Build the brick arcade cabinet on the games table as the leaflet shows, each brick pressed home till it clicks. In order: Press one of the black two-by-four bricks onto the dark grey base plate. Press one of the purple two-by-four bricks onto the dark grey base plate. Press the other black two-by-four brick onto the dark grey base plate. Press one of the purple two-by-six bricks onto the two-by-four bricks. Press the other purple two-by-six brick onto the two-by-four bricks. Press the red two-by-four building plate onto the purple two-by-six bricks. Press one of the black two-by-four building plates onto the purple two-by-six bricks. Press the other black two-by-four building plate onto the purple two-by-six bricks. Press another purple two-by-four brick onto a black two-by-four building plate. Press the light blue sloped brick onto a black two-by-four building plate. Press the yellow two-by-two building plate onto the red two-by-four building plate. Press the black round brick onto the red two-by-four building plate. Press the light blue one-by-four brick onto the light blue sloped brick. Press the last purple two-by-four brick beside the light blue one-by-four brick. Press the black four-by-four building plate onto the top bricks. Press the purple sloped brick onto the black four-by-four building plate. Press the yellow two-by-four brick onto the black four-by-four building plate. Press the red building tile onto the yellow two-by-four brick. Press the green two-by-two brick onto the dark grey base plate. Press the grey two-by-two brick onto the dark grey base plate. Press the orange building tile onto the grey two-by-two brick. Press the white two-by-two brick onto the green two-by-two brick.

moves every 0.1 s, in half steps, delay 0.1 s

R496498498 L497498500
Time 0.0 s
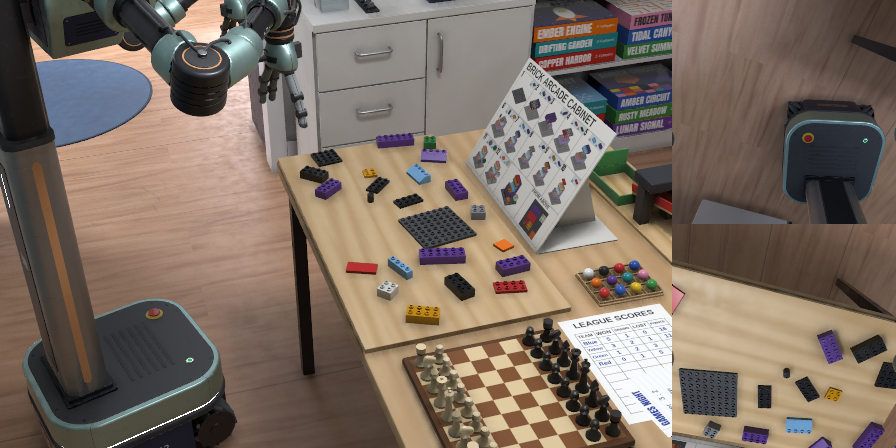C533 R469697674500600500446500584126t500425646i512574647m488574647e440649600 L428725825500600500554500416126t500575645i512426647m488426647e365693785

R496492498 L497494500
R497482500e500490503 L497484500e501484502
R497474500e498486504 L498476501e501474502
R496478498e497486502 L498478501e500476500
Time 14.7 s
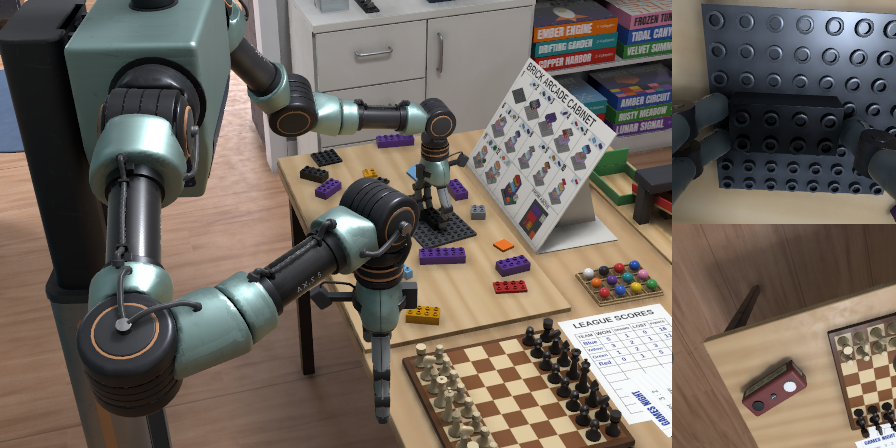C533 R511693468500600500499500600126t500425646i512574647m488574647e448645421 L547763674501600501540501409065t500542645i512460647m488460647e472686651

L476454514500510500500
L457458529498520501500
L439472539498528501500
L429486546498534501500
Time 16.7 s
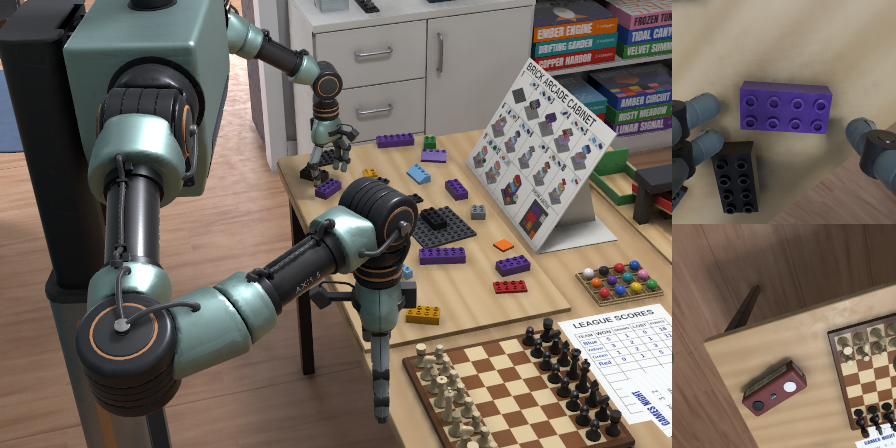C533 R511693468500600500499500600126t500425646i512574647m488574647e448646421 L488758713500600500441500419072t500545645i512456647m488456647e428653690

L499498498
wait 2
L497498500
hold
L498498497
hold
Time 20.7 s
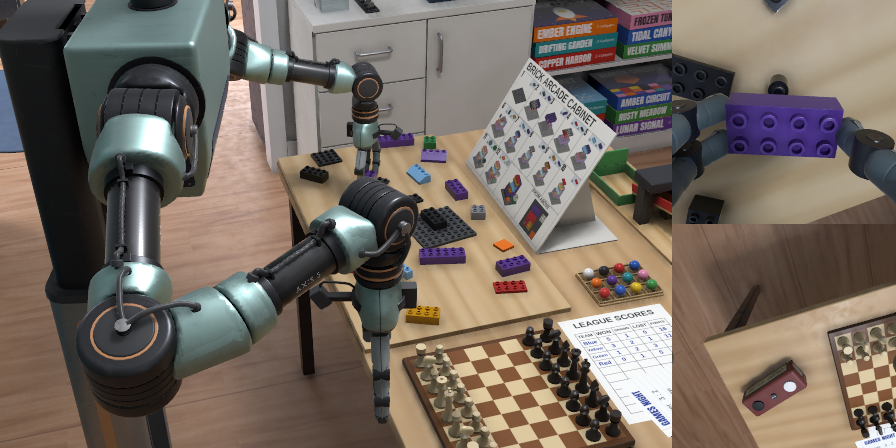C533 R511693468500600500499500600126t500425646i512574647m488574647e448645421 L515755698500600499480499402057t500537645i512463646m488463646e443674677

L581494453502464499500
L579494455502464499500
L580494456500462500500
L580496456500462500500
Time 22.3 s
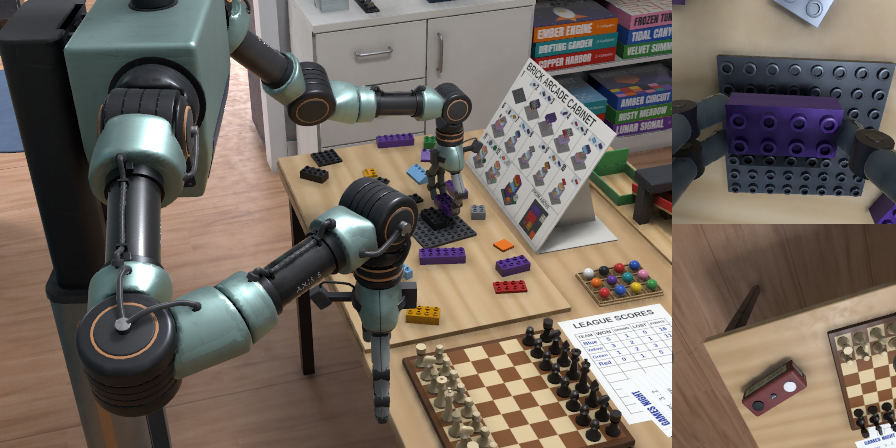C533 R511693468500600500499500600126t500425646i512574647m488574647e448645421 L555758677500600500540500408057t500537645i512463646m488463646e482680651

hold
L498498501
L498498501
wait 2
L498504501500498497500
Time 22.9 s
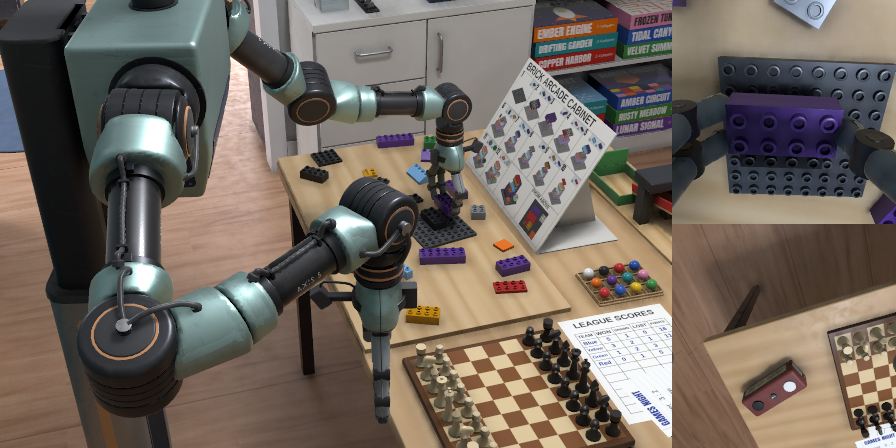C533 R511693468500600500499500600126t500425646i512574647m488574647e448645421 L555758677500600500540500408057t500537645i512463646m488463646e482680651

L498510501500496497500
L497516500
L496518498
L496518498
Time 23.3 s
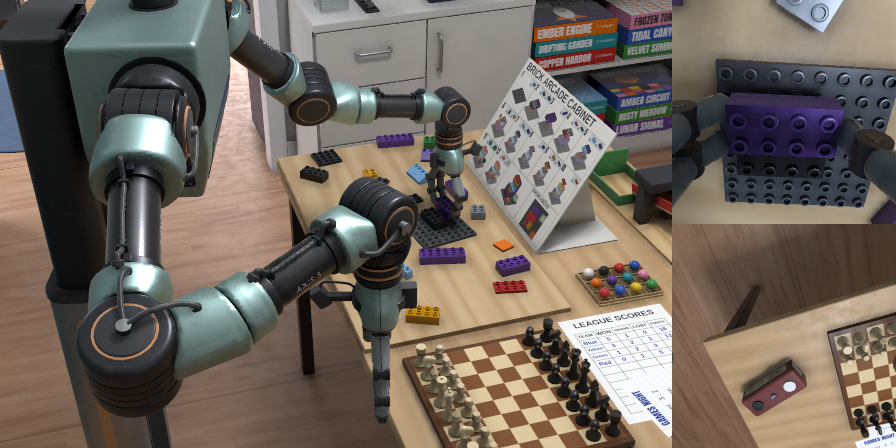C533 R511693468500600500499500600126t500425646i512574647m488574647e448645421 L555761677501600500541499409057t500537645i512463646m488463646e483680650

L497516500
L497512500
L497508500
L498510501
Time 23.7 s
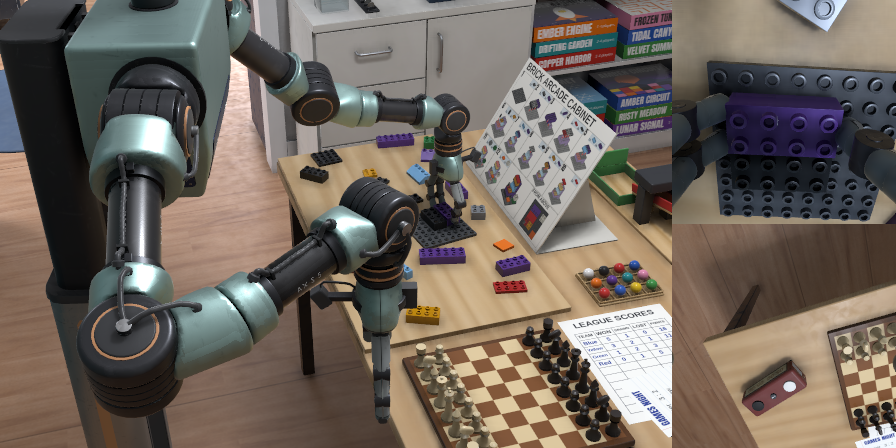C533 R511693468500600500499500600126t500425646i512574647m488574647e448645421 L555764677501600500541499409057t500537645i512463646m488463646e484679650

L498516501
L498526501
L497534500
L497532500
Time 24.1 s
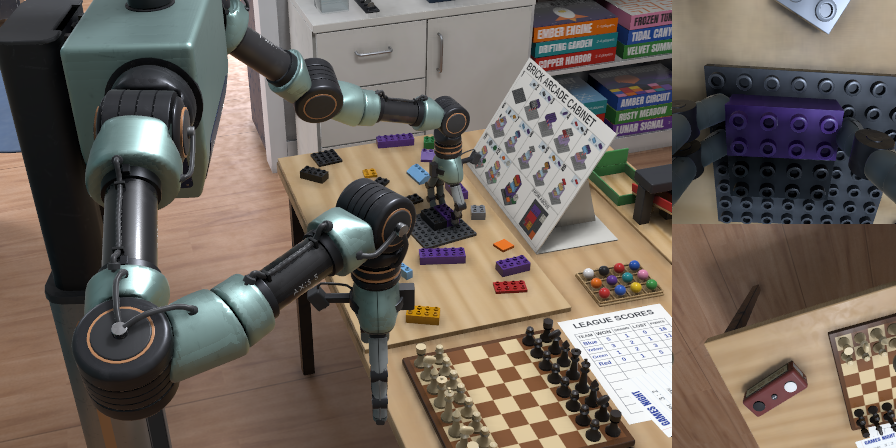C533 R510693467500600500499500600126t500425646i512574647m488574647e448646422 L555765677501600501541500409057t500537645i512463646m488463646e487677649

L496528501
L496516501
L496502501
L496500501
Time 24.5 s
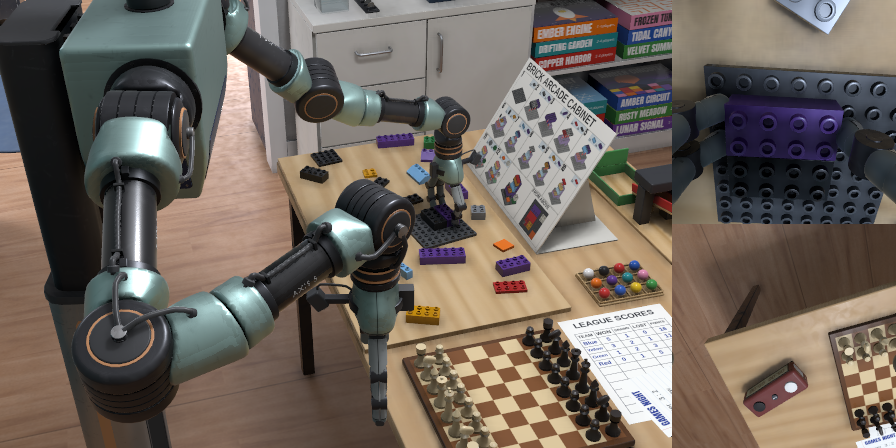C533 R511694468500600500499500600126t500425646i512574647m488574647e448646422 L555765677501600500541500409057t500537645i512462646m488462646e486678649

hold
hold
hold
L498510501
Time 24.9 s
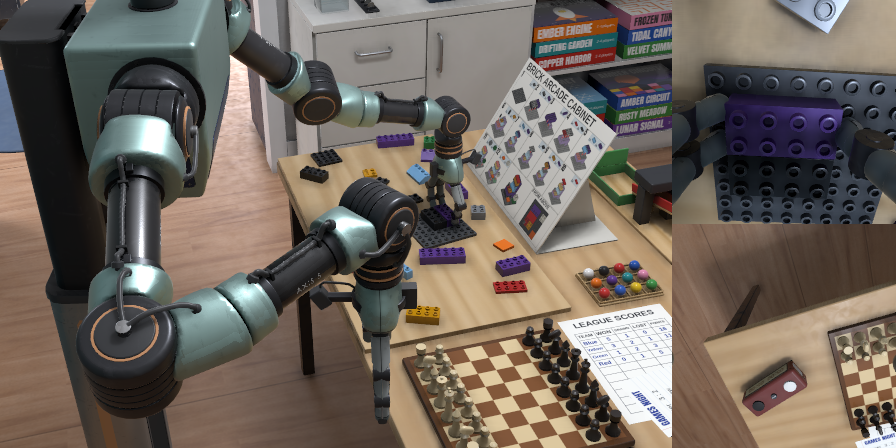C533 R511693468500600500499500600126t500425646i512574647m488574647e448645421 L555765677501600500541500409057t500537645i512462646m488462646e485679649

L498518501
L497526500502500496500
L496532501501500494500
L496534501501500494500
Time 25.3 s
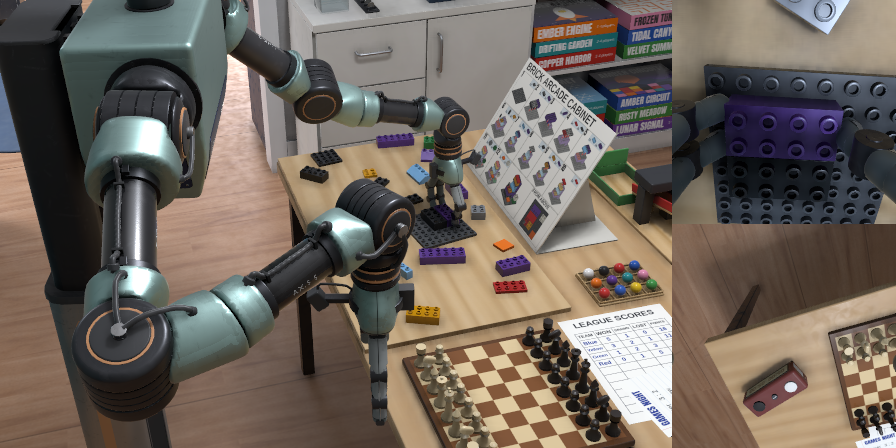C533 R510693467500600501499499600126t500425646i512574647m488574647e448646422 L555765677503600502541500409057t500537645i512462646m488462645e485678649

hold
L497534502497500502500
L497530502495500507500
L498518501
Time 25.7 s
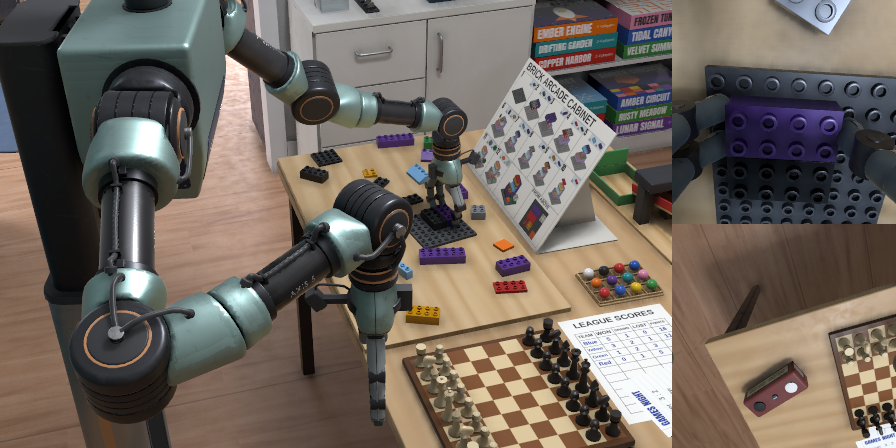C533 R510693467500600500499500600126t500425646i512574647m488574647e448646422 L555766677502600502542501409057t500537644i512463646m488462645e487677649

L497504500
L496502501496500501500
hold
L497502500
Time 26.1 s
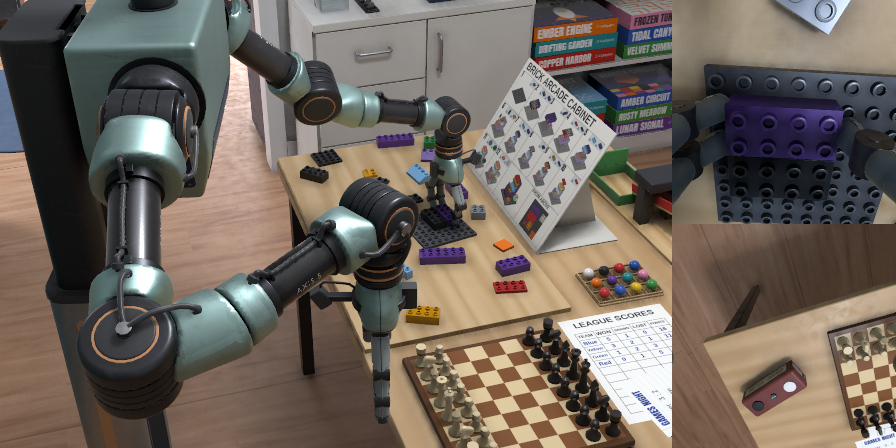C533 R511693468500600500499500600126t500425646i512574647m488574647e448646422 L555765677501600500541500409057t500537645i512462646m488462646e485678649

hold
Lt500480496i500516498m500516498
L498500501t500493500i500506500m500506500
L498498501t500501500i500499500m500499500
Lt500502500i500498500m500498500
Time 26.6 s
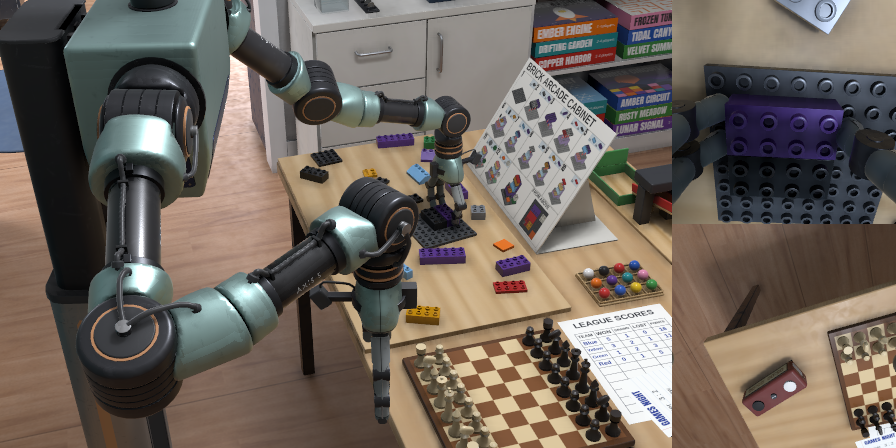C533 R511693468500600500499500600126t500425646i512574647m488574647e448645421 L555765677501600500541500409059t500538645i512462646m488462646e485678649

L497496500t500503500i500497500m500497500
L497482500t500503500i500496500m500496500
L497468500t500505500i500496500m500496500
L497468500501500502500m500498500
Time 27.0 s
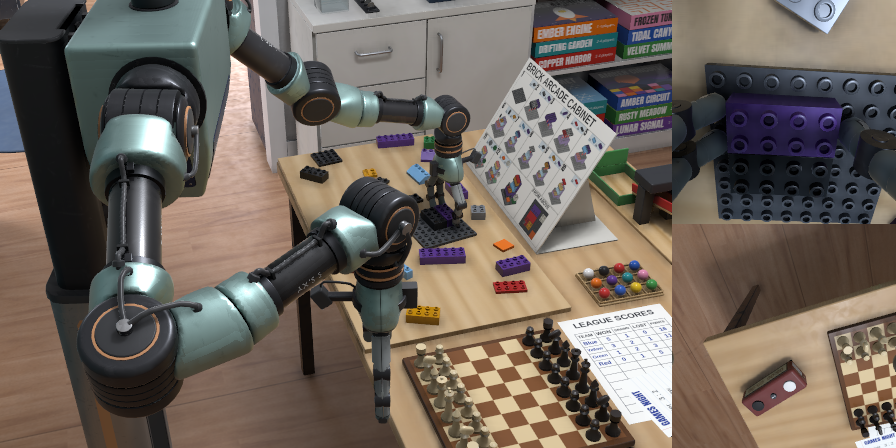C533 R511693468500600500499500600126t500425646i512574647m488574647e448645421 L555763677501600500541499409066t500542645i512458646m488458646e483680650

L496478501i500499500
hold
L498496501
hold
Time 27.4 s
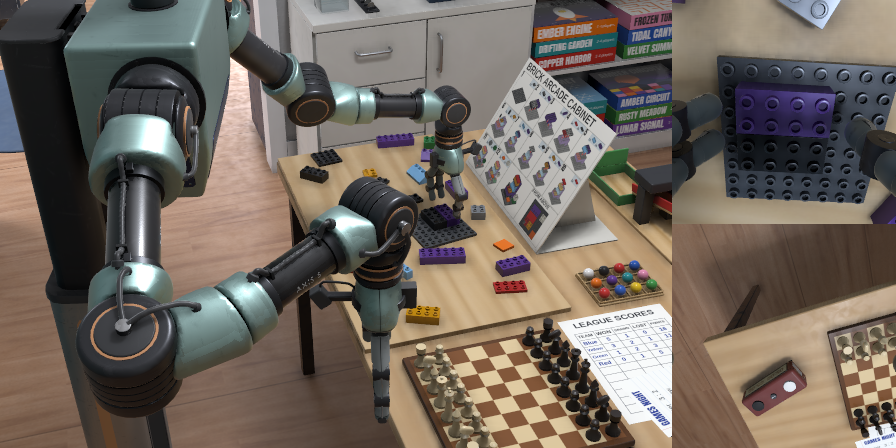C533 R511693468500600500499500600126t500425646i512574647m488574647e448645421 L555759677500600500541500409071t500545645i512457646m488457646e482680651

hold
Lt500495500i500504500m500505500
Lt500487500i500512500m500513500
Li500512500
Lt500488500i500512500m500512500
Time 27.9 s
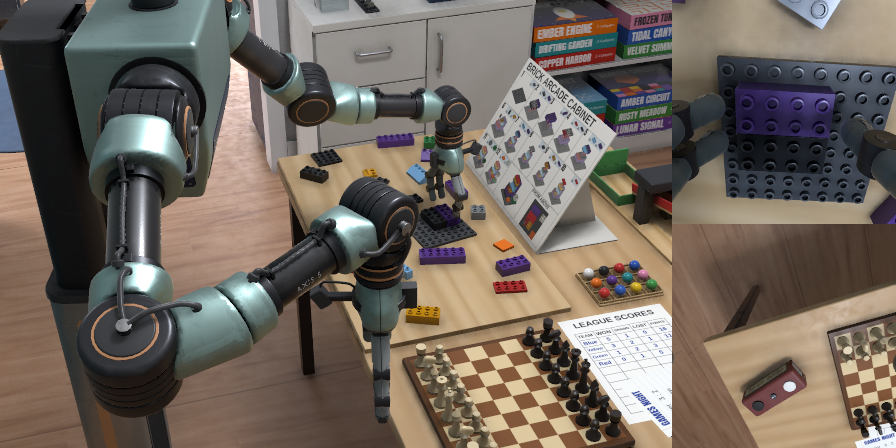C533 R511693468500600500499500600126t500425646i512574647m488574647e448645421 L555759677500600500541500409056t500537645i512463647m488464646e482680651

Lt500489500i500512500m500511500
Lt500494499i500504499m500504500
Lt500498500i500502500
Lt500496500i500503500m500502500
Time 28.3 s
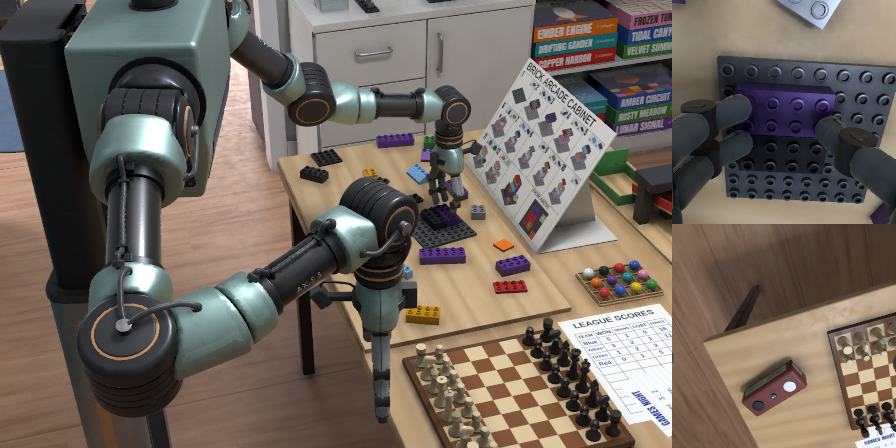C533 R511693468500600500499500600126t500425646i512574647m488574647e448645421 L555759677500600500541500409035t500526645i512474646m488474646e482680651

Lt500487497i500511498m500510498
Lt500499500i500501500m500501500
Lt500492498i500507499m500507499
Lt500505502i500497501m500498501
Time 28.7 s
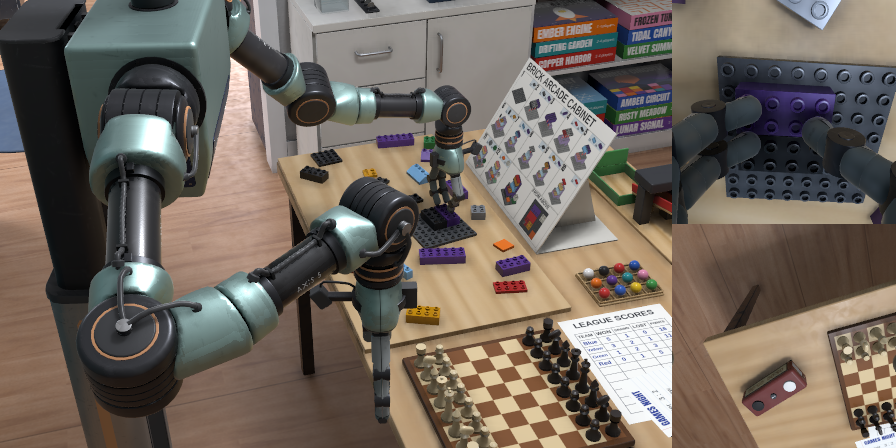C533 R511693468500600500499500600126t500425646i512574647m488574647e448645421 L555759677500600500541500409024t500520644i512479646m488479645e482680651

L498500501
L498510501m500497501
L499520498
L499522498
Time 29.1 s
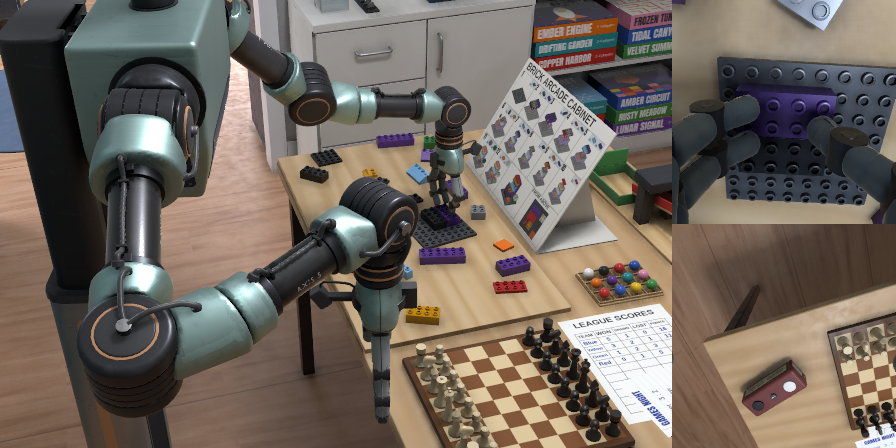C533 R511693468500600500499500600126t500425646i512574647m488574647e448645421 L555760677500600500541500409028t500522645i512477646m488478646e483679650

L496530498t500502501m500499501
L496536501t500503501
L496540501i500500501
L496542501t500504502m500499502
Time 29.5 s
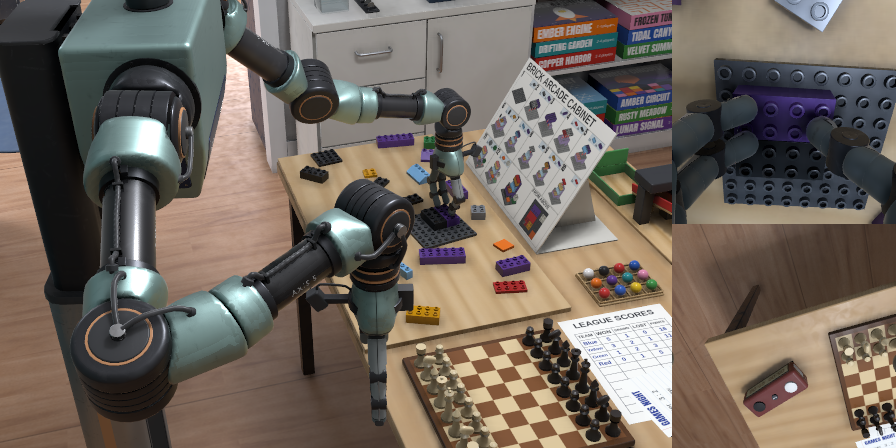C533 R510693467500600501499499600126t500425646i512574647m488574647e448646422 L555761677501600501541500409028t500522644i512477646m488478645e485678650

L497538500t500500501i500500501m500500501
L497524500t500496500i500503500m500503500
L497506500t500492498i500506499m500506499
L496494501498500501500t500492498
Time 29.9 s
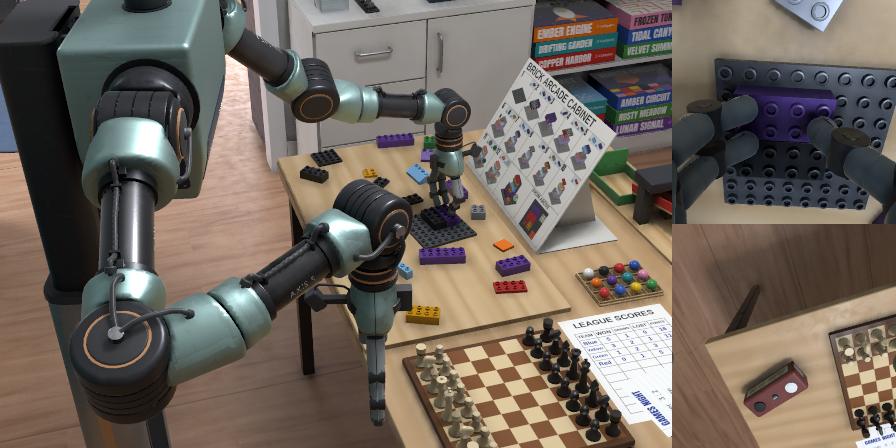C533 R510693468500600500499500600126t500425646i512574647m488574647e448646422 L555761677501600501541500409026t500521644i512477646m488478645e484679650

L496484501t500495499i500505499
L494480499t500508503i500496502m500495502
Li500495502
hold
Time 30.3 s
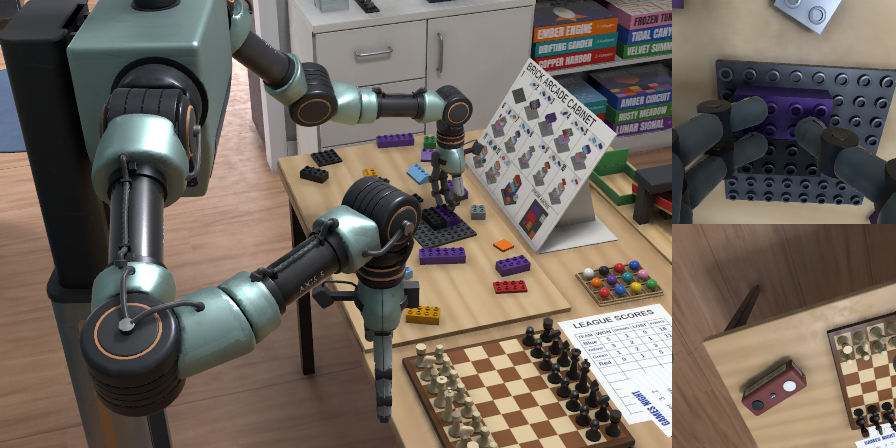C533 R511693468500600500499500600126t500425646i512574647m488574647e448645421 L555759677500600500541500409021t500519644i512480646m488481646e482680651

hold
Lt500501500
L495496504t500507500i500493500m500493500
L485486510500498500500t500515500i500484500m500485500
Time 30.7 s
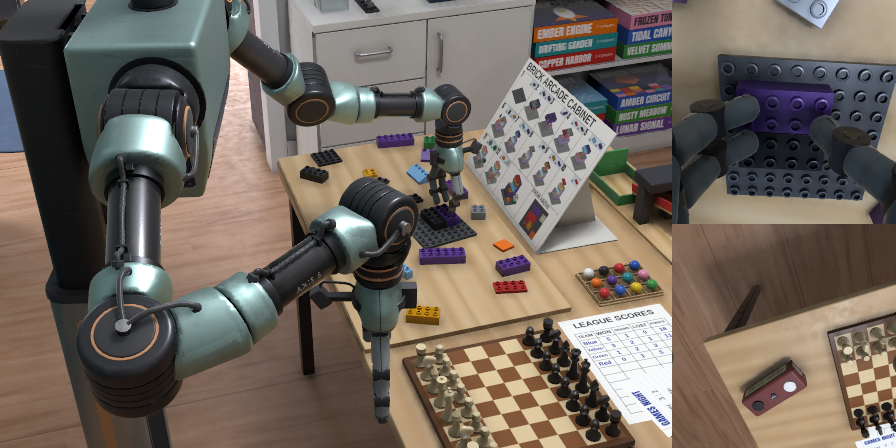C533 R511693468500600500499500600126t500425646i512574647m488574647e448645421 L555759677500600500541500409030t500524646i512478647m488477647e481680651

L469482519500494500500t500520500i500479500m500479500
L451486532500490500500
L435492544500486500500
L424498556500482500500
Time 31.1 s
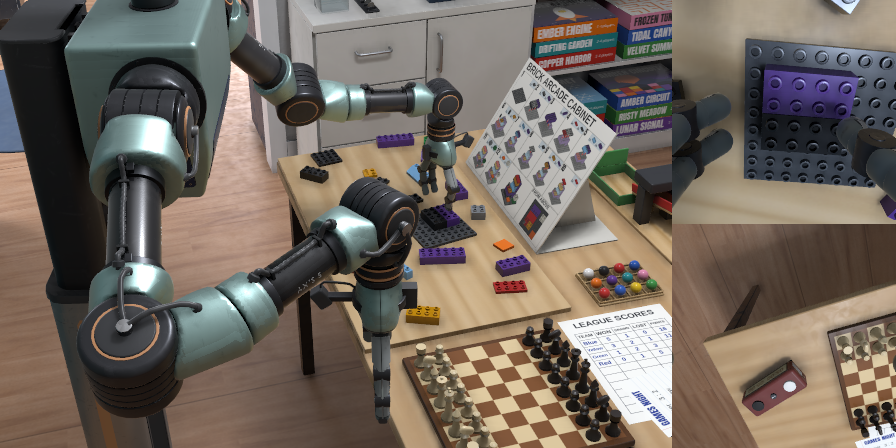C533 R511693468500600500499500600126t500425646i512574647m488574647e448645421 L548756682500600500546500411069t500544646i512458647m488458647e471682658

L413500562500478500500
L412502563499478498500
L409502565497480500500
L408504564498478501500
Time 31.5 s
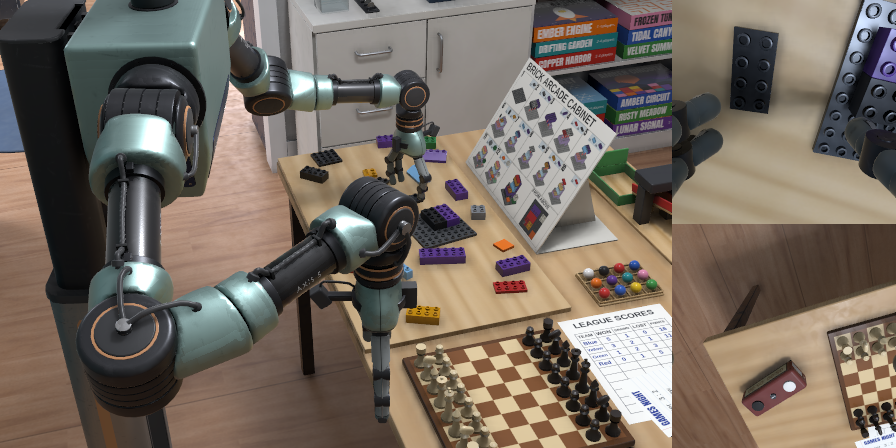C533 R511693468500600500499500600126t500425646i512574647m488574647e448645421 L530756694501600500559500419072t500545646i512456647m488456647e454679670

L409504562500478500500
L409504562500478500500
L409502565500478500500
L410502564500478500500
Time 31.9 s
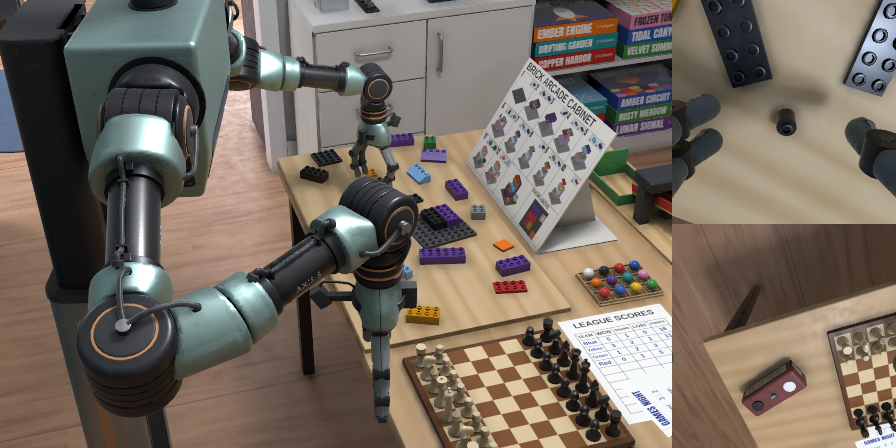C533 R511693468500600500499500600126t500425646i512574647m488574647e448646421 L511757708500600500571500429072t500545646i512456647m488455647e440670681

L409502562500478500500
L411502561500480500500
L413502562500480500500
L420502557500482500500
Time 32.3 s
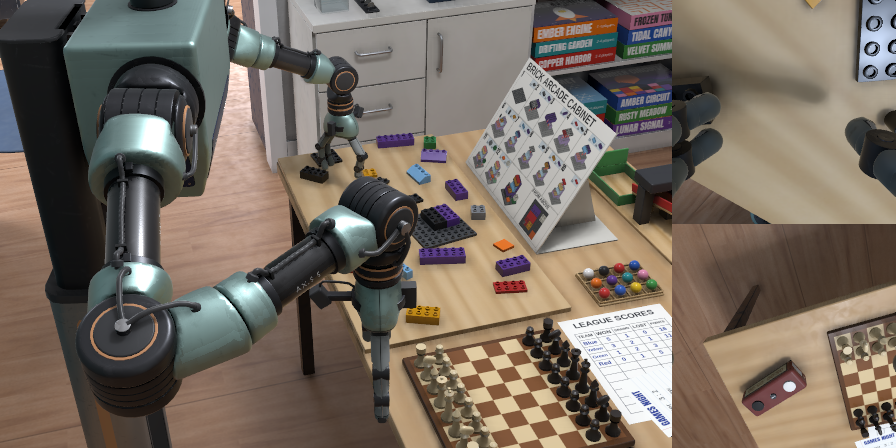C533 R511693468500600500499500600126t500425646i512574647m488574647e448646422 L492758721500600500581500441072t500545646i512456647m488455647e432658688

L434500545500484500500
L452500533500488500500
L468500521
L485498510500498500500
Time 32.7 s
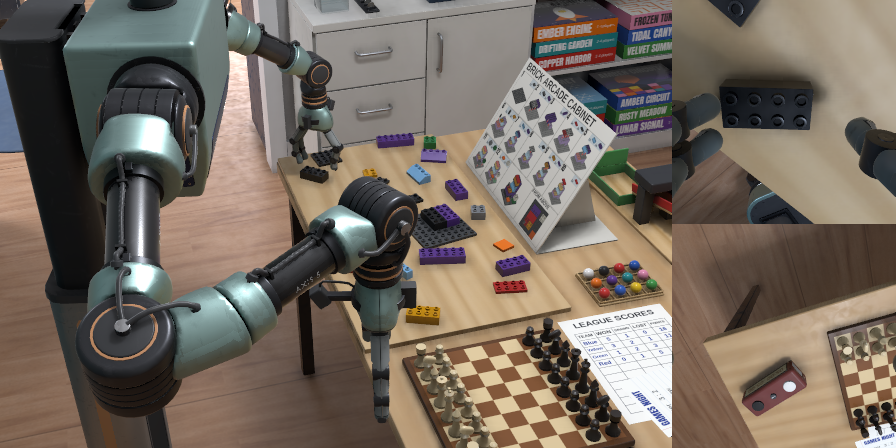C533 R511693468500600500499500600126t500425646i512574647m488574647e448646422 L480759730500600500587500450072t500545646i512456647m488455647e430653690

L496498501
hold
hold
hold
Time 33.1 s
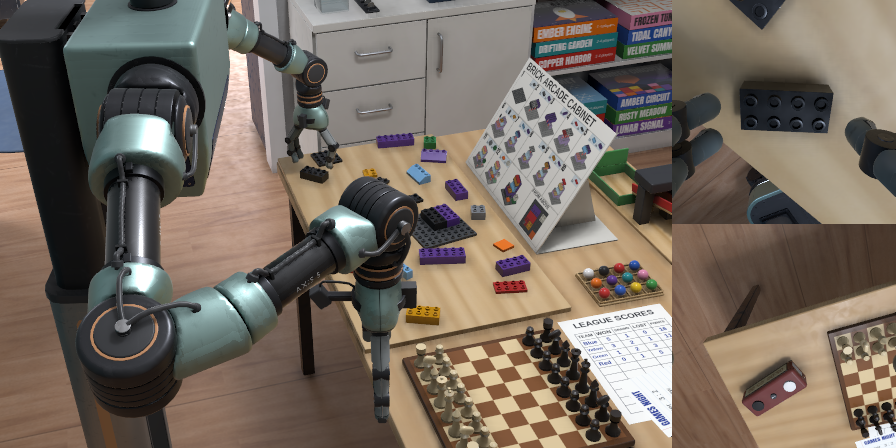C533 R511693468500600500499500600126t500425646i512574647m488574647e448646422 L479759730500600500587500450072t500545646i512456647m488455647e430653690

hold
L498498497
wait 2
L499498498
hold
L499500498
L497516500
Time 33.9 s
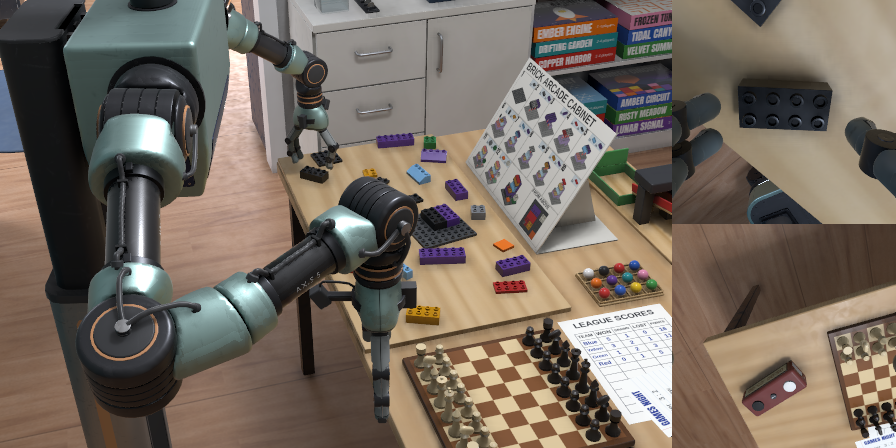C533 R511693468500600500499500600126t500425646i512574647m488574647e448646422 L479759730500600500587500450072t500545646i512456647m488455647e429653690

L499532498498498501500
L500536497
L500528500500500500500
L497516500
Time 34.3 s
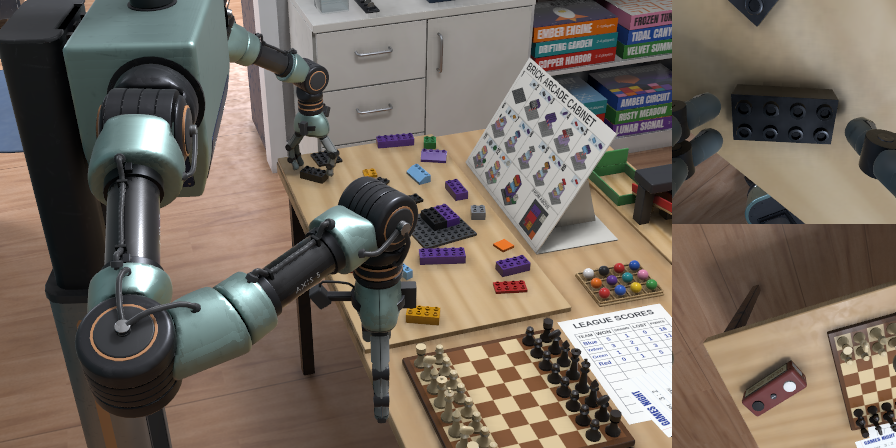C533 R511693468500600500499500600126t500425646i512574647m488574647e448646422 L479765730500600499587500451072t500545646i512456647m488455647e432662685

hold
hold
hold
hold
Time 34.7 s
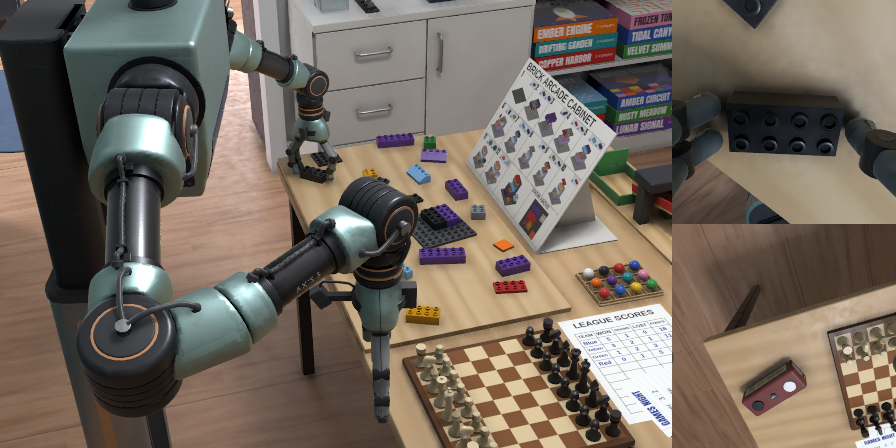C533 R511693468500600500499500600126t500425646i512574647m488574647e448646422 L479766730500600499587500451072t500545646i512456647m488455647e432663685

Lt500495500i500505500m500505500
hold
Li500505500
Lt500495500i500505500m500505500
Lt500495500i500505500m500505500
Lt500500499i500505500m500505500
Lt500496499i500503499m500503499
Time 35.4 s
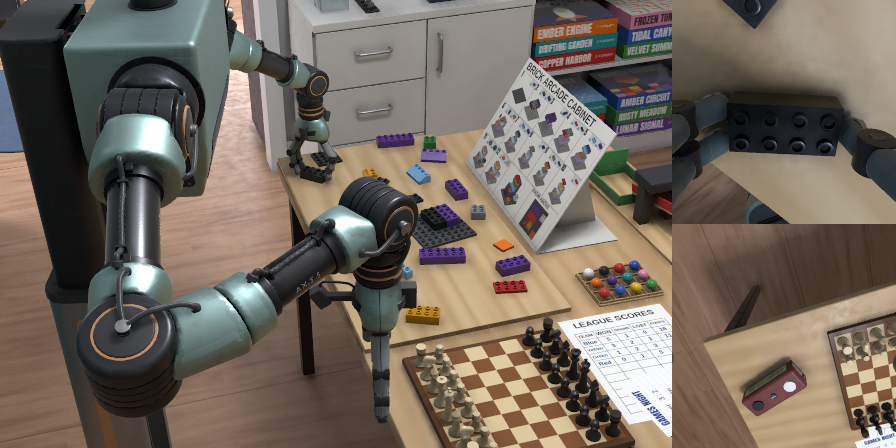C533 R511693468500600500499500600126t500425646i512574647m488574647e448646422 L479766730500600499587500451061t500539646i512462647m488462647e432663685

Lt500485497i500510498m500510498
Lt500474494i500516497m500516497
Lt500473493i500519496m500518496
L499492498t500473493i500521496m500520496
L500478497m500521496
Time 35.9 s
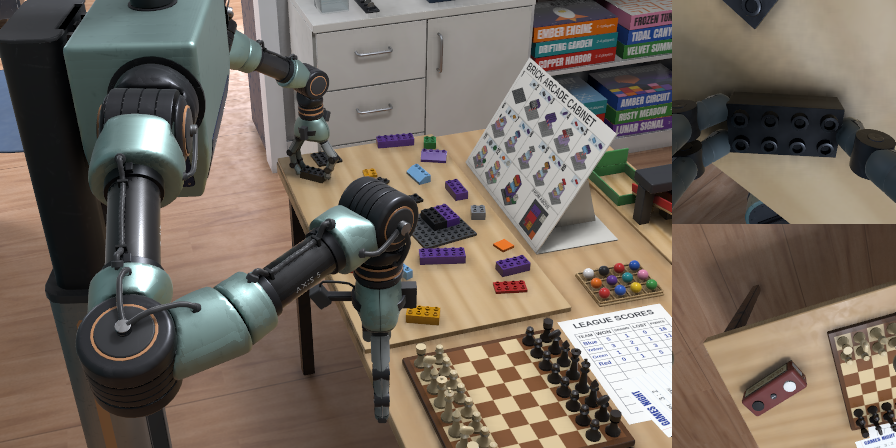C533 R511693468500600500499500600126t500425646i512574647m488574647e448646422 L479766730500600499587500451057t500538645i512463646m488463646e432662685

L507464492500502500500
L521454478500506500500
L537458460500512500500
L556468442500518500500
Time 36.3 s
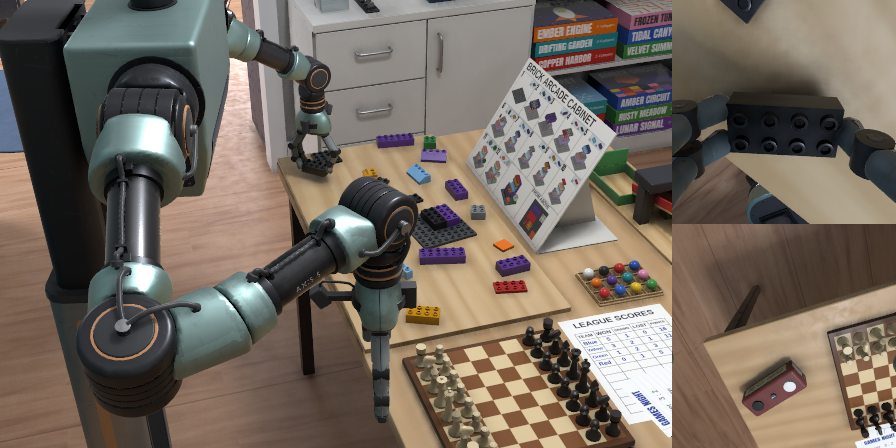C533 R511693468500600500499500600126t500425646i512574647m488574647e448646422 L483759727500600500586500448057t500538645i512463646m488463646e430654690

L569480429499522498500
L574490426499522498500
L574496426500522500500
R497498500 L575498424500524500500
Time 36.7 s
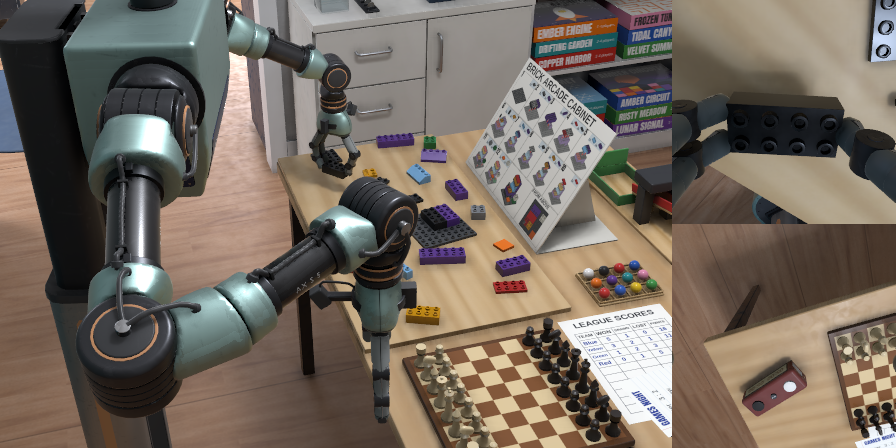C533 R511693468500600500499500600126t500425646i512574647m488574647e448646422 L497756713500600500577500436057t500538645i512463646m488463646e433661686

L574498423500524500500
L572498424500522500500
L574496426500522500500
L577496423499524498500
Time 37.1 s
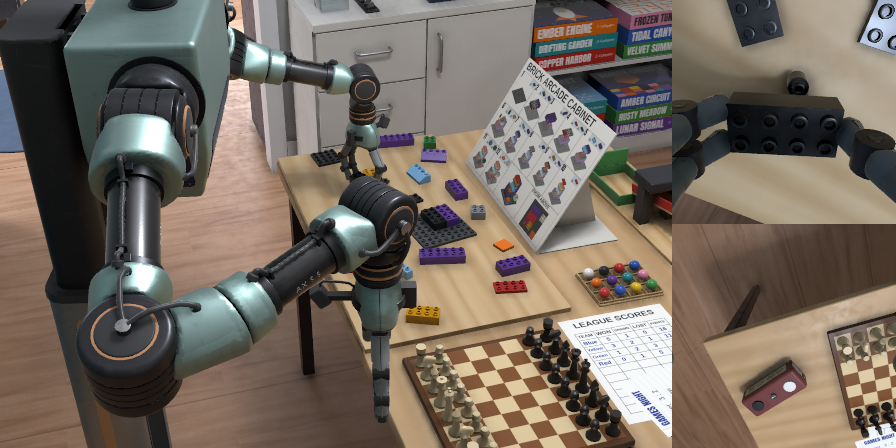C533 R511693468500600500499500600126t500425646i512574647m488574647e448646422 L513756697499600500565500424057t500538645i512463646m488463646e441675677

L577498423500524500500
L574500423500524500500
L569500427500522500500
L564502433502520499500
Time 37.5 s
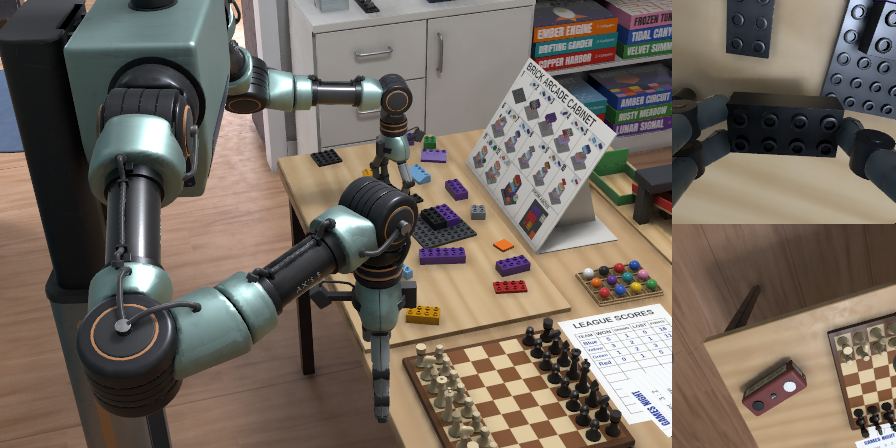C533 R511693468500600500499500600126t500425646i512574647m488574647e448646421 L529756681499600499550500414057t500538645i512463646m488463646e454685663

L553504448502516499500
L537510463500510500500
L521510478500506500500
hold
